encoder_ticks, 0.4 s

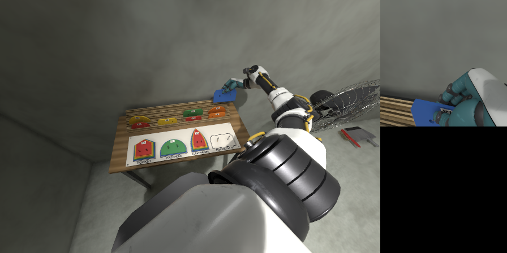R joints 9 67 59 109 -51 0, 446 -617 186, 31 63 -71, 86 -50 -6, 0, tips 17 40 123, 22 54 126, 5 52 125, -12 50 121, -27 50 109. Torso joints 427. Base. Head -37 55. Camera 50 -51 727, 46 -34 -82, -60 -80 0
2151,2805,2716,3290,1465,2053,0,17,40,123,22,54,126,5,52,125,-12,50,121,-27,50,109,427,0,0,2048,1628,2670

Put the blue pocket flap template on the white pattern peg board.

2080,2857,2816,3234,1356,2279,0,21,79,100,19,29,113,5,41,119,-12,47,119,-27,49,109,427,0,0,2048,1628,2669
